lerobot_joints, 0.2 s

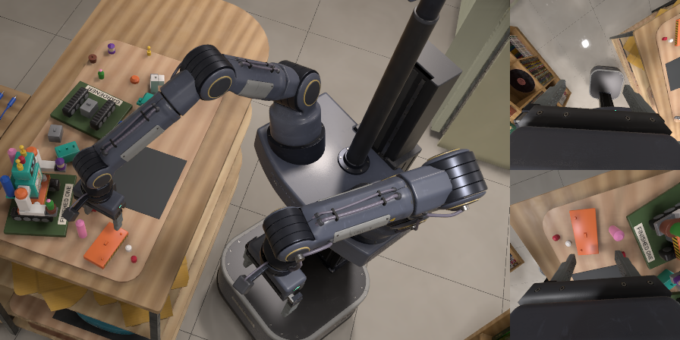R joints -12 56 -24 63 -1 63 -27, 613 -220 954, -1 0 -100, 43 -90 0, 74. L joints -14 20 0 79 -20 86 16, 475 199 1190, 0 0 -100, 0 -100 0, 110. Torso joints 576. Base. Camera 860 433 2237, -42 -36 -83, -79 60 13
{"right_j1.pos": -11.7, "right_j2.pos": 56.2, "right_j3.pos": -23.6, "right_j4.pos": 63.0, "right_j5.pos": -0.9, "right_j6.pos": 62.7, "right_j7.pos": -26.7, "right_grip.pos": 67, "left_j1.pos": -13.5, "left_j2.pos": 20.0, "left_j3.pos": 0.3, "left_j4.pos": 78.9, "left_j5.pos": -19.7, "left_j6.pos": 86.2, "left_j7.pos": 16.0, "left_grip.pos": 100, "t1.pos": 576.0, "forward.pos": 0.0, "left.pos": 0.0, "turn_left.pos": 0.0}

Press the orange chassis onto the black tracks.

{"right_j1.pos": -12.2, "right_j2.pos": 61.4, "right_j3.pos": -22.7, "right_j4.pos": 58.8, "right_j5.pos": -0.4, "right_j6.pos": 62.2, "right_j7.pos": -24.2, "right_grip.pos": 67, "left_j1.pos": -13.5, "left_j2.pos": 20.0, "left_j3.pos": 0.4, "left_j4.pos": 78.9, "left_j5.pos": -19.6, "left_j6.pos": 86.3, "left_j7.pos": 16.0, "left_grip.pos": 100, "t1.pos": 576.0, "forward.pos": 0.1, "left.pos": -0.1, "turn_left.pos": 0.0}
